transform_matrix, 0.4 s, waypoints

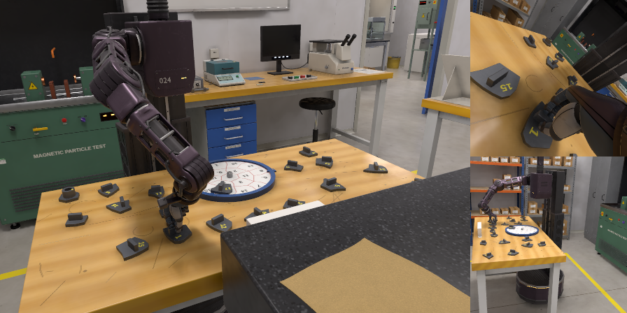R 448 -170 22, 0 0 -100, -100 -6 0, 6, tips 13 29 104, 20 48 105, 5 48 105, -8 34 54, -18 33 49. Base. Camera 1157 -440 497, -79 50 -36, 55 84 -3
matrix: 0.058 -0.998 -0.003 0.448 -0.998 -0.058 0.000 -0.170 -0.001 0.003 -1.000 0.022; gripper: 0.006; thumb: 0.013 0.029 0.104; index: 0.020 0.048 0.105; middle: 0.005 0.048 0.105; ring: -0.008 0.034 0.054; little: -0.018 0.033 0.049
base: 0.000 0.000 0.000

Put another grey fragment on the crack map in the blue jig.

matrix: -0.025 -1.000 -0.004 0.443 -1.000 0.025 0.002 -0.168 -0.002 0.004 -1.000 0.042; gripper: 0.000; thumb: 0.014 0.039 0.100; index: 0.019 0.044 0.104; middle: 0.005 0.044 0.103; ring: -0.008 0.034 0.051; little: -0.017 0.033 0.047
